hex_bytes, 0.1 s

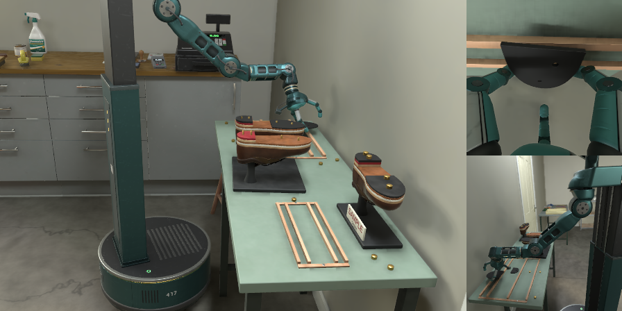R 358 599 1854, 57 82 6, 31 -28 91, 99, tips 0 -60 153, 50 29 152, -48 28 152. Base. Camera 657, 1 39 92, 100 -3 0

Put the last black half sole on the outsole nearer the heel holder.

7DD8157CA800800800580800800800800800800800800800800800800
